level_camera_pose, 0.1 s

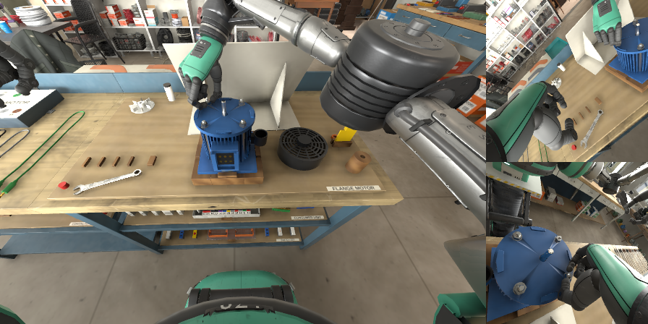R -86 234 371, -1 100 1, -61 0 -80, 5, tips 17 32 106, 18 62 107, 7 43 74, -10 40 66, -21 39 60. L -339 136 221, 0 100 -1, -14 -1 -99, 11, tips 18 -29 107, 17 -66 108, 7 -43 74, -10 -41 66, -21 -39 59. Base. Head -2 43. Camera 410, 0 78 63, 100 -1 0
R478558343499600501439500420005t500500500i500500500m500500500r500500500l500500500 L415534305500600499486499401011t500500500i500500500m500500500r500500500l500500500 B500500500 E500500

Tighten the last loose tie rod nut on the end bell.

R479558343499600501439500421002t500501500i500496500l501500500
